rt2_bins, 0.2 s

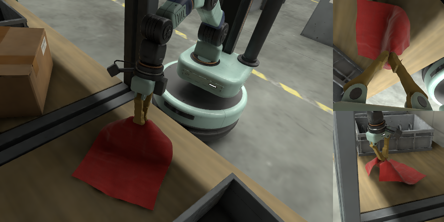R 474 6 113, 22 5 -97, -95 -22 -22, 2. Camera 807 231 510, -67 -32 -67, -53 83 15

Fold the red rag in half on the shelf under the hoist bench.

0 128 127 128 128 128 128 255
